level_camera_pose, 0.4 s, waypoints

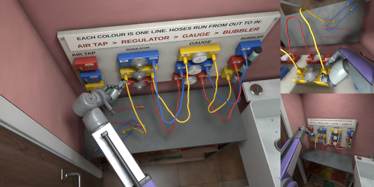R -72 934 442, 64 13 76, -17 99 -2, 12, tips 16 25 122, 15 70 123, 7 35 82, -8 29 74, -17 31 64. Base. Camera 1277, 0 92 40, 100 0 0
R482734360564513576483599498012t500500500i500500500m500500500r500500500l500500500 B500500500

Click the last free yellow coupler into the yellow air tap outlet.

R481730356564513576483598498011i500499500m500501504r500502504l500501505
